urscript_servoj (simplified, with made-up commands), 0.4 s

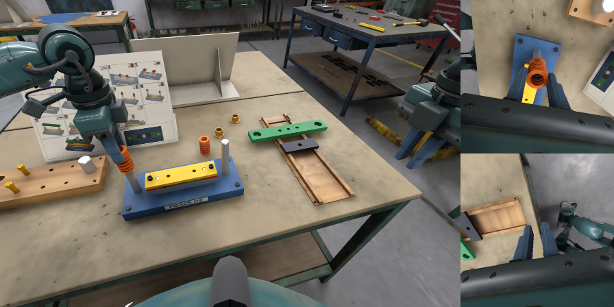R joints 117 71 -103 114 -77 99 -62, 388 -332 213, -1 -1 -100, -97 -26 1, 15. L joints 93 54 -83 105 -86 98 -23, 451 245 173, 1 -1 -100, 97 26 1, 33. Torso joints 369. Base. Head 0 43. Camera 112 0 482, 73 0 -68, 0 -100 0
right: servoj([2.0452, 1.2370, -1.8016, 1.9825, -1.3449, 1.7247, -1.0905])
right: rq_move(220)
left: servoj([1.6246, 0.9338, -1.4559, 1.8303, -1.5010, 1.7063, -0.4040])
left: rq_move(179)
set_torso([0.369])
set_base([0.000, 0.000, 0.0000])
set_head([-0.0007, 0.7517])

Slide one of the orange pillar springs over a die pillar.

left: servoj([1.5057, 0.9443, -1.5046, 1.8509, -1.6061, 1.5844, -0.4027])
left: rq_move(254)
set_base([0.000, 0.000, 0.0003])
